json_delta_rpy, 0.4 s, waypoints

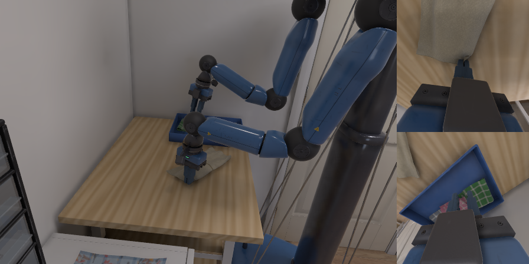R 458 -292 137, 17 -3 -99, 85 -51 16, 22. L 474 69 21, 4 -3 -100, -82 57 -5, 2. Base. Camera 480 828 583, -3 -90 -44, -100 0 6

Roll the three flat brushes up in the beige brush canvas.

{"left": {"position": {"x": 3.4, "y": 24.2, "z": -0.7}, "rotation": {"roll": 0.4, "pitch": -0.1, "yaw": 1.8}, "grip": 0.03}, "base": {"forward": -0.1, "left": 0.0, "turn_left": 0.0}}
